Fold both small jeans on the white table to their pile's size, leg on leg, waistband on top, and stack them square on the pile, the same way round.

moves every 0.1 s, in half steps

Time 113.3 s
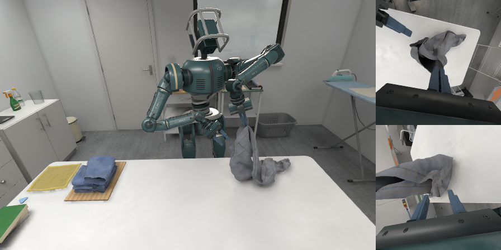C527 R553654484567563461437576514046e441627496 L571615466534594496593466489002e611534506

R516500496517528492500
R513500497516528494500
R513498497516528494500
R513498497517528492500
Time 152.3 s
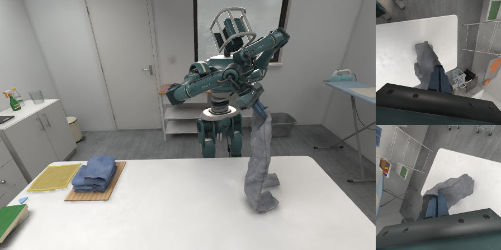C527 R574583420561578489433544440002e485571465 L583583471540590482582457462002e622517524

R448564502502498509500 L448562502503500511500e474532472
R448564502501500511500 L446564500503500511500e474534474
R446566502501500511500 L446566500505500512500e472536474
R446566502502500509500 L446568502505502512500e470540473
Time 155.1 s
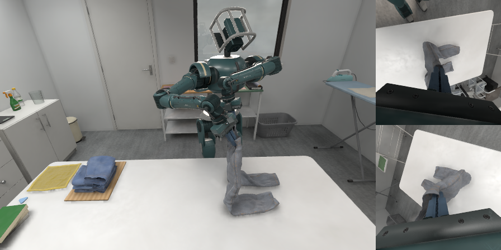C527 R549615421549587492429535439002e467579476 L557615472524596489588474460002e613549508

hold
hold
hold
hold
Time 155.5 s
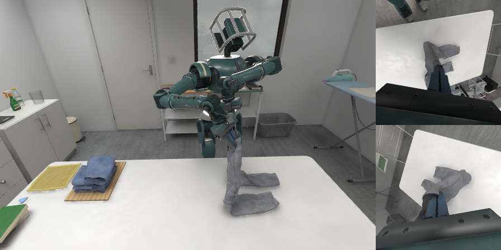C527 R549615421549587492429535439002e467579476 L557615472524596489588474460002e613549508

hold
hold
hold
hold
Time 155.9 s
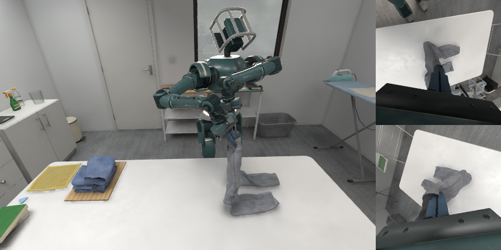C527 R549615421549587492429535439002e467579476 L557615472524596489588474460002e613549508

hold
hold
B499498500
B498495500
B495490500
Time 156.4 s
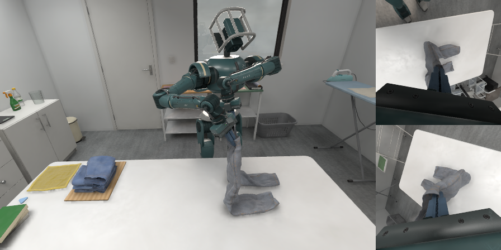C527 R548615421549587492429535439002e466579476 L556615472524597489588474460002e612549508

B493484500
B490479500
B489475500
B487472500
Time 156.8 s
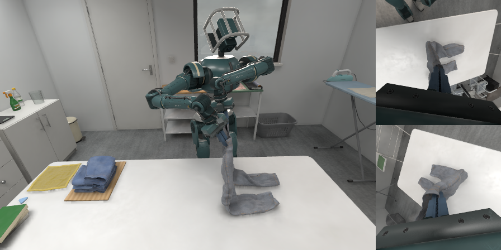C527 R538615421549587492429535439002e457579476 L546615472524596489588474460002e603549508

B485469500
B484466501
B483463501
B483462500
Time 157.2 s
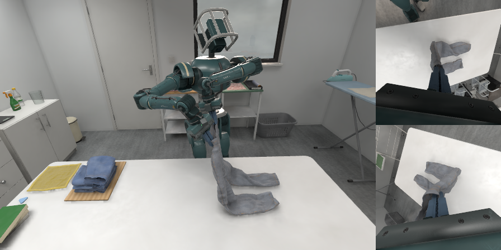C527 R522615421549587492429535439002e442579476 L530615472524596489588474460002e588549508

B482461500
B482461500
B482462500
B483463500
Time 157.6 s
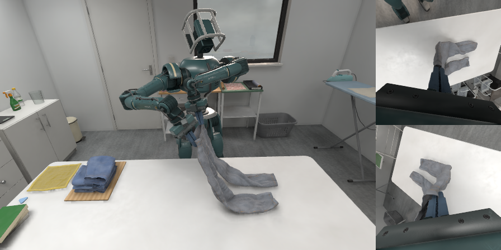C527 R504615422549587492429535439002e424579477 L512615473524596489588474460002e570549509

B484465500
B485467501
B486471500
B488474500
